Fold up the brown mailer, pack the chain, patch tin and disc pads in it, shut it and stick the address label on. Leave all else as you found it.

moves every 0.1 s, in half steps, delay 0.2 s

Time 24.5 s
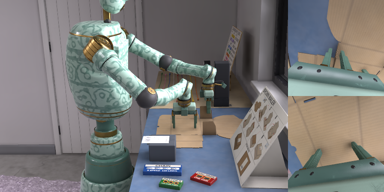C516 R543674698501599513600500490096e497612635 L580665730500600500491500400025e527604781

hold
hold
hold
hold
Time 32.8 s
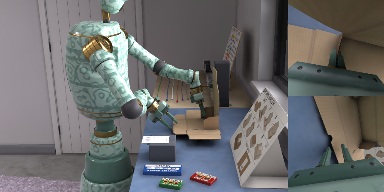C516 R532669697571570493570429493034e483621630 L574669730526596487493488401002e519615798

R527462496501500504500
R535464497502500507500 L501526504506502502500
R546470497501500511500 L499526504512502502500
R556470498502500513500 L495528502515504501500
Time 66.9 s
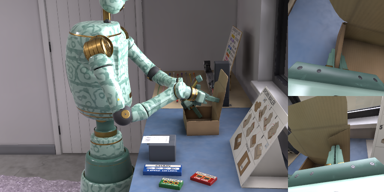C516 R587636687591534523524499403002e474634647 L570671730555583499498500400009e510623798

hold
hold
hold
R481498500501504504500
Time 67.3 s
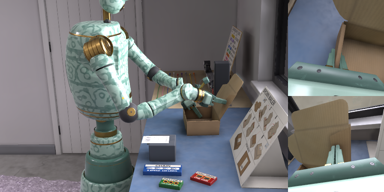C516 R593638687592533521523499403002e477633649 L570671730555583499498500400009e510623798

R454490499499506510505
R423488497498510518500
R401490493497514527505
R394498489495514534500
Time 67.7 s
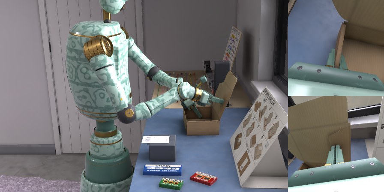C516 R586636687591538518520499402005e471636650 L570671730555583499497500400009e510623798

R401502485490510537510
R429488486482494528500
R456466487478476516512
R479448487472460507500
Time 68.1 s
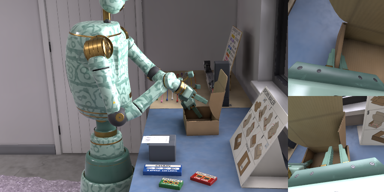C516 R564635684581559509513497401019e463639655 L570671730555583498497500400009e510623798

R493436489468448500512
R501432492467444497500
R506432494467442497510
R520434498468442500500
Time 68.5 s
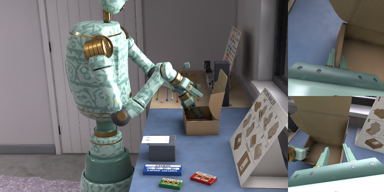C516 R560623682574564520543477413043e472633643 L570671730555583498497500400009e510623798

R534440501472442503508
R549448506472440507500
R559454512473440512508
R569460515475444512500e598410517
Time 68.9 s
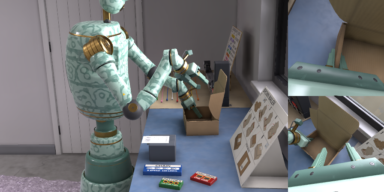C516 R566610681562570534574461445061e490618633 L570671730555583498497500400009e510623798

R572470518476448513503e588416539
R561494525482460511500
R550518528487474506500
R541544529493486502500
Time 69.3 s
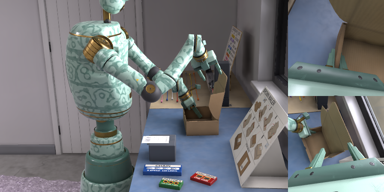C516 R580603685539582541592463487072e508600639 L570671730555583498497500400009e510623798

R532556530
R519550524
R510532514499502497476
R502516507
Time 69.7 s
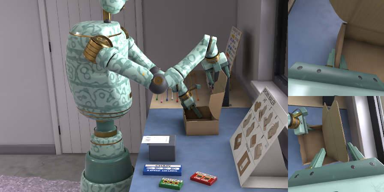C516 R588613691533585541594465497072e511601647 L570671730555583498497500400009e510623798

R495508502500500500460
R491506501
R490506499500500500475
R490506499
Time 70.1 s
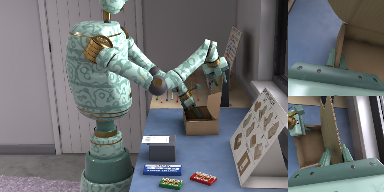C516 R588616693534585541593464497025e510603647 L570671730555583498497500400009e510623798

R494502500501502496500
R501504498500500487500
R509506499500500477500
R518510498498500461500
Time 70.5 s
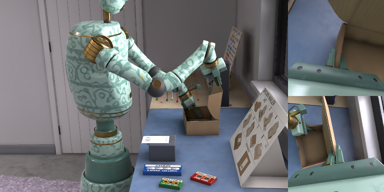C516 R586617693535584540593463497002e508605646 L570671730555583498497500400009e510623798

R522512497497500448500
R520514496497500442500e438570502
R514512496497500442500
R507512498498500444500
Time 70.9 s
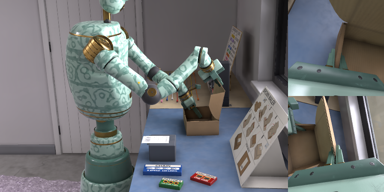C516 R589618693560570540576436498002e498617645 L570671730555583498497500400009e510623798

R505512498498500444500
R503510497497500448500
R501510498498500451500
R501508498497500454500
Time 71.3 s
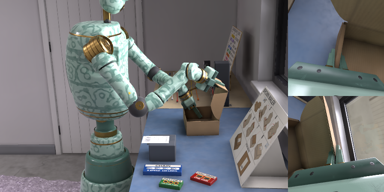C516 R591620693584538539542409499002e483628645 L570671730555584498497500400009e510623798

R501508498497500461500
R501506498498500463500
R501506498498500463500
R501506498498500463500
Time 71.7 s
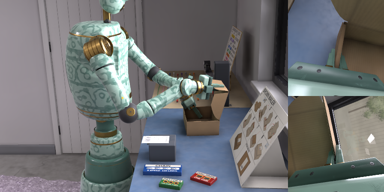C516 R591621693591509539510400500002e475632645 L570671730555584498497500400009e510623798

R499506497498502468500
R497502497499502491500
R494498498500502519500
R492494499501500540500
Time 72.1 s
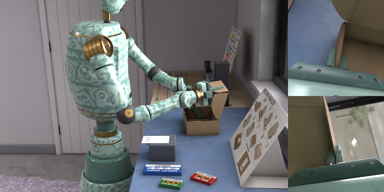C516 R591621693591487539485401501002e473633645 L570671730555584498497500400009e510623798

R487492500502500556500e513498506
R485492499503500560500
R485494499502500556500
R492496499501500540500
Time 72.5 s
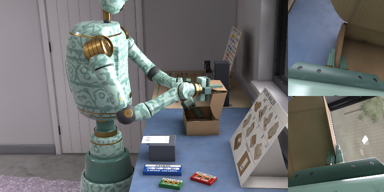C516 R588620693590518539520402500002e477632646 L570671730556583498497499400009e510623798

R494496498502500526528
R496498499500500513500
R494496498499500504500
R478486490499500502500
